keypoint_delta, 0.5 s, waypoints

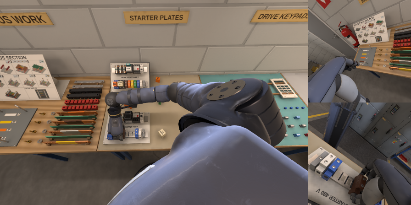R -180 690 231, 1 100 0, 3 0 -100, 30, tips 15 16 124, 14 76 125, 7 45 63, -10 43 56, -22 41 51. L -567 297 2, 0 100 0, 70 0 -72, 96, tips 15 12 123, 21 -106 124, 4 -106 125, -13 -107 122, -28 -104 102. Base. Head -44 57. Camera 729, 0 84 54, 100 0 0

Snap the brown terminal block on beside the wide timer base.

R499493501501500506501499492t500495500i500505500m500500500r500499500l501499501 L498501502500499500500500500 B500500500
